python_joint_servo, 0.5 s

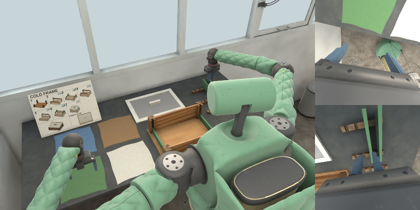R joints 91 51 -100 74 93 -82 20, 914 -484 167, -1 0 -100, 5 -100 0, 27. L joints 89 109 -90 136 -90 89 -153, 395 570 233, 0 0 -100, 0 -100 0, 110. Torso joints 700. Base. Camera -419 497 1235, 72 -29 -63, -39 -92 -3
right.servo_j([1.591, 0.894, -1.741, 1.296, 1.623, -1.426, 0.347])
right.gripper.move(0.027)
left.servo_j([1.561, 1.905, -1.576, 2.382, -1.578, 1.555, -2.668])
left.gripper.move(0.110)
torso.move(0.700)
base.move(0.000, 0.000, 0.000)

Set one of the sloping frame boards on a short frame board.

right.servo_j([1.501, 0.868, -1.768, 1.225, 1.612, -1.314, 0.359])
left.servo_j([1.560, 1.906, -1.568, 2.383, -1.573, 1.559, -2.668])
torso.move(0.697)
